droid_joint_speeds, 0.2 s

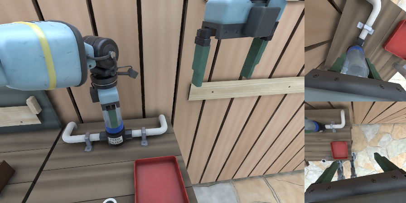R joints 164 48 -91 103 -58 110 -119, 440 -247 1064, 0 0 -100, 0 -100 0, 110. L joints 149 -5 -120 55 -52 80 142, 611 -20 875, 0 0 -100, -100 -3 0, 57. Torso joints 265. Base. Camera 239 -28 1182, 77 -26 -58, -32 -95 0

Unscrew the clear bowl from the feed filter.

[0.00, 0.00, 0.00, 0.00, 0.00, 0.00, 0.00, 0.00, 0.02, 0.01, -0.01, 0.04, 0.01, -0.01, 0.12, 0.57, 0.000, 0.000, 0.000, 0.00]
